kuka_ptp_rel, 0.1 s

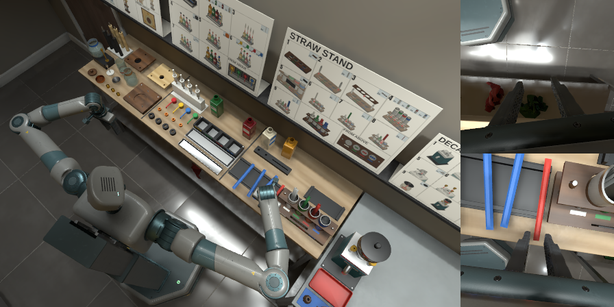R joints 17 96 -15 126 -90 83 46, 422 -510 67, 13 -3 -99, -20 -98 0, 28. L joints 102 80 -93 128 -83 96 -131, 423 426 85, 0 0 -100, 0 100 0, 55. Torso joints 550. Base. Camera -37 -578 1488, 40 22 -89, 46 -89 -2

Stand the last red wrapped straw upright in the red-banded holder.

R: PTP_REL {A1 -0.45, A2 -0.54, A3 -0.51, A4 0.10, A5 -1.01, A6 -0.43, A7 0.25}
R: GRIP(22.3)
